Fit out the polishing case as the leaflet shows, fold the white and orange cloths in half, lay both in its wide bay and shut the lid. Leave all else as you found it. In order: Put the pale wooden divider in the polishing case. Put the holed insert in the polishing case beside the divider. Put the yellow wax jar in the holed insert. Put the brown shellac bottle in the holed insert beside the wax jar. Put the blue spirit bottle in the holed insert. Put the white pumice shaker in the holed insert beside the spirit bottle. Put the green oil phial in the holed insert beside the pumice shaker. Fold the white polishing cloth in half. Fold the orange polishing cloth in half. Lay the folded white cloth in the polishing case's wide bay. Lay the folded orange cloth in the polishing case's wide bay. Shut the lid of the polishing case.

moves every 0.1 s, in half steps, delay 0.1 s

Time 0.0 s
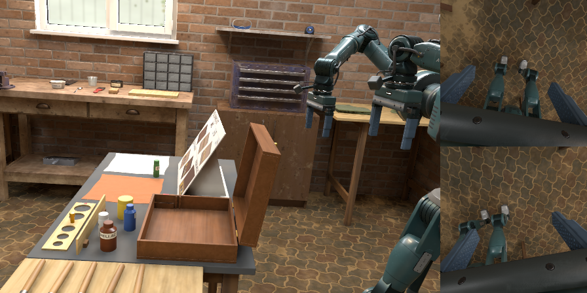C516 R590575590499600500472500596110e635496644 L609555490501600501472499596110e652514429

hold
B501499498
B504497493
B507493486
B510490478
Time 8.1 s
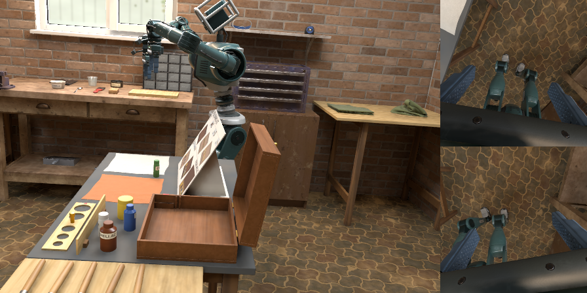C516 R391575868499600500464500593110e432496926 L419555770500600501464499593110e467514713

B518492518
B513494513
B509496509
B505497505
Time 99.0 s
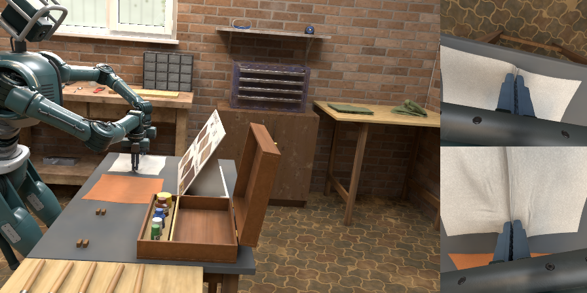C516 R424642652500600500599500517002e408589578 L422643703499600499600501503002e365559743

R531442501500498500500 L528442502500498500500
R538432501 L532430502
R539430502499498502500 L535428502502498501500
R547432502500496500500 L542432502503496499500
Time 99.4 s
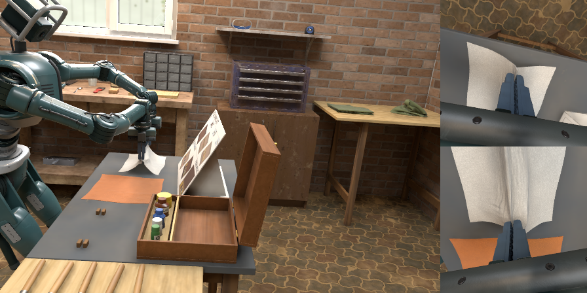C516 R433626652499600500598501519002e411581580 L430627703499600500600501505002e367554742

R553440504498496499500 L545440504501496498500
R559450505498496499500 L553448506500496500500
R564460509500496500500 L557460509500494500500
R568468509500496500500 L558468507500494500500
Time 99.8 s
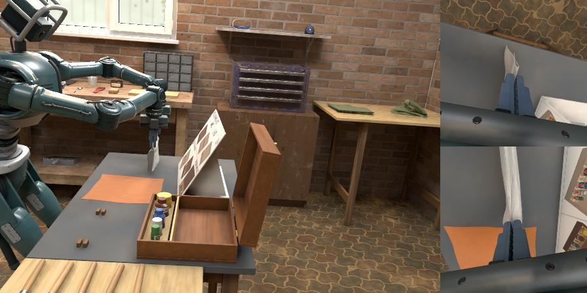C516 R444616653499600499598501522002e412571587 L440617705499600499600501508002e373551737

R560478506501494498500 L548478508500496500500
R518514502 L512514503501496498500e507498493
R473552497 L472552498
R453568495498500499500 L450566496
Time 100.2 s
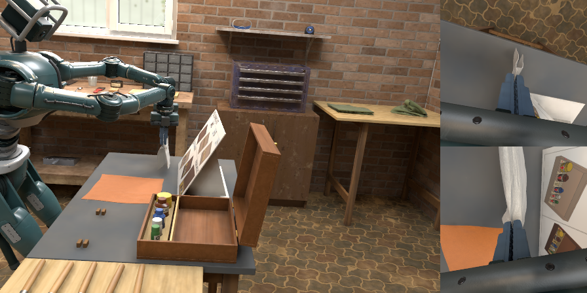C516 R449619654499600500597501524002e411570589 L443620705500600500599500510002e375551735

R448564495 L446564495
R450556493 L449556497
R451548494 L453548495
R451544494 L453544495
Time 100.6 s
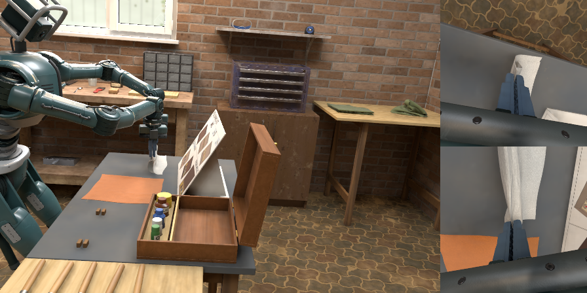C516 R438632653500600499597500524002e410580583 L432632704500600500599500510002e369556740

R451540494 L452540497
R451538494 L450540496
R453538495 L452540497
R460534495 L459534497
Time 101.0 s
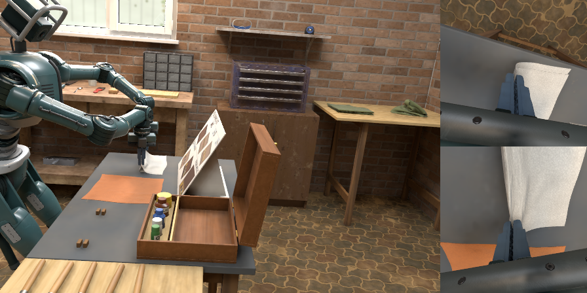C516 R426641652500600499597500524002e409587579 L420642703500600500599500511002e364559744

R467528495 L468526498
R482516498 L481516500
hold
R499502497 L500500500
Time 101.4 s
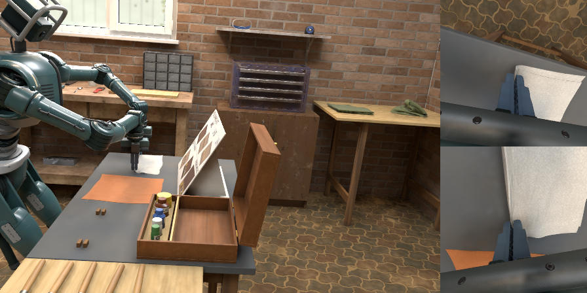C516 R423644651500600500597500524002e408589578 L417645703500600500599500511002e362560745

hold
R501502498500500500524 L500500500500500500524
L500500500
hold
R500500500
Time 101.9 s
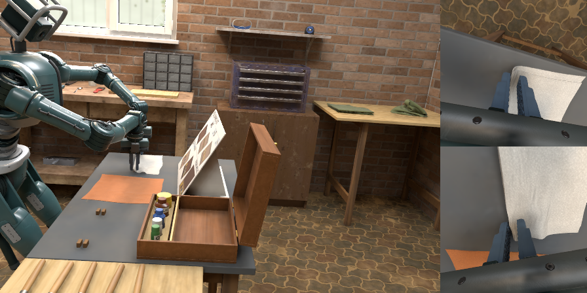C516 R423644651500600500597500524021e408590577 L417645703500600500599500511021e362560745

hold
hold
R500496500 L500496500
R500480500 L498480499
R498460496 L498462496
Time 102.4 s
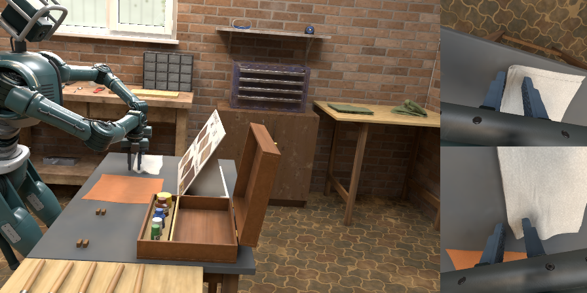C516 R423642651500600500597500524026e408589577 L416643702500600500599500511026e361559745

R497444483500502500500 L498446484e502472501
R496442466499504502503 L499440466500502500503e511472495
R499460437499506502500 L504458436500504500500e534486482
R501484412500508500500 L510486413499504502500e556496465
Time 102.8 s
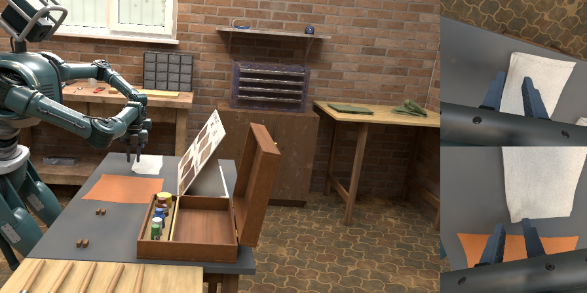C516 R422632646500600499597500522029e411585569 L416632697500600500600500510029e364555744

R504496400500510500500 L512496402499504502500
R503498401499510502504 L511496400500504500504
R502498403499510502500 L510498401500506500500
R504496404500510500503 L511498404500506500503
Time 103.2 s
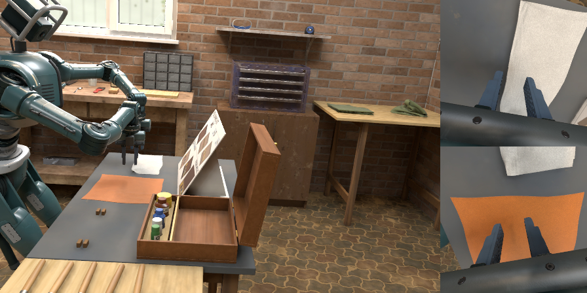C516 R423630621500600500599500514033e409586548 L419631673499600500600501505033e378555732

R503496401500510500500 L512496402500504500500
R503496401499510502500 L512496402500504500500
R503496401499510502500 L512496402498506499500e550498425
R504496404498510499504 L512496405498506499504
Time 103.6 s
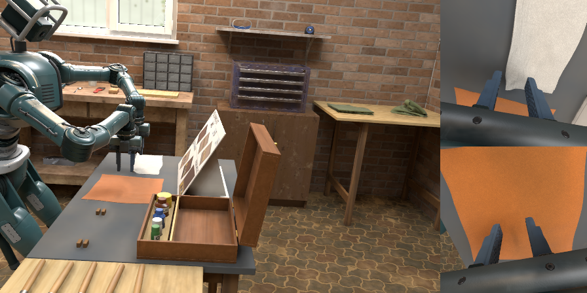C516 R424630602500600500600500507036e402584528 L421630654499600500600501502036e390556717

R503496408498510499500 L511496411
R503498420499508502500 L508498419500504500500
R502498439499506502500 L508498438
R502498458500504500500 L504498457
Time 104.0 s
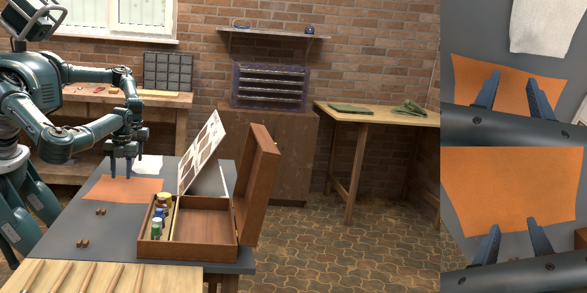C516 R425629581500600499600500500040e393580514 L424630633499600500600501499040e397557702

R500498481 L502498479
R501500496500502500500
hold
hold
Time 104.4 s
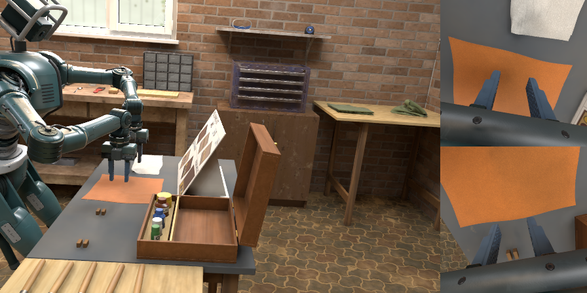C516 R425629579500600500600500499040e391579512 L424629631499600500600501499040e398557699

R498516499 L500516500
R498532499 L500534500
R499544497 L498546499
R500548500 L498550499
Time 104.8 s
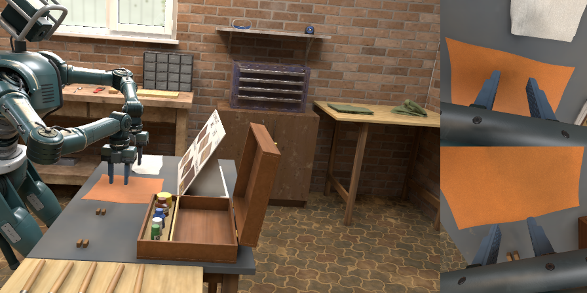C516 R425635579500600499600500498040e390582512 L424636631499600500600501499040e398561699

R498544499 L497546501
R500536500 L500536500
R500532500 L500532500
R500526500500498500500 L500528500
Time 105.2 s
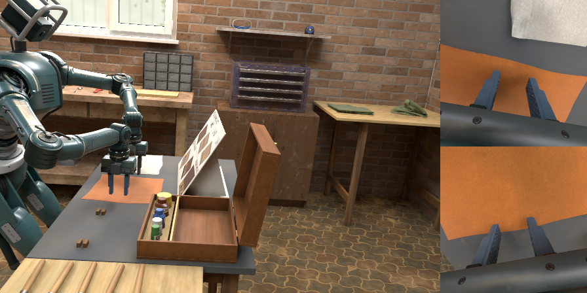C516 R425643578500600499600500498040e389585512 L424644631499600500600501499040e398566697

R500516500 L500516500
hold
hold
hold
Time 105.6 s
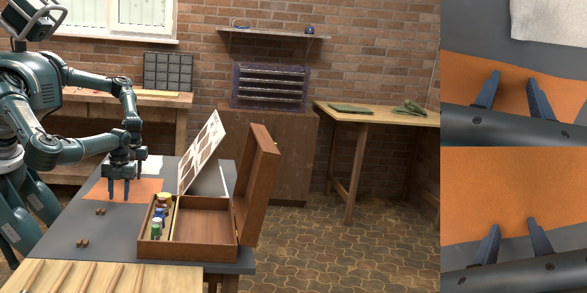C516 R424646578500600499600500499040e389586512 L424647631499600500600501499040e398567697

R500500500 L500502500
R500504500 L500504500
R500506500 L500506500
R500506500 L500506500
R500506500
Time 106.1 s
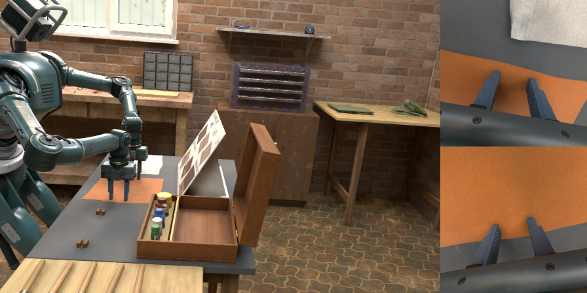C516 R424646578500600499600500499040e389586513 L424647631499600500600501499040e398567697

R500508500 L500508500
R500508500500500500493 L500506500500502500493
hold
R500506500500500500493
L500508500500500500493
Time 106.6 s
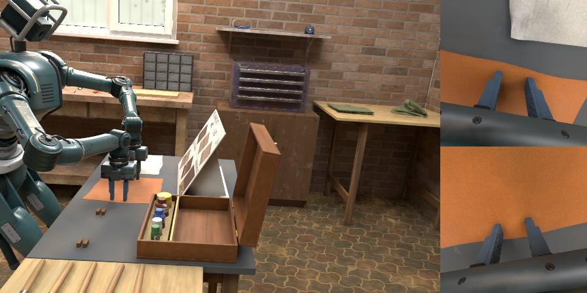C516 R425646578501600499600499499030e389586513 L423647631499600500600501498034e398567697

R500506500501500503493 L500506500
L502506501500500500493
R498506499500500500493
L500506500500500500493
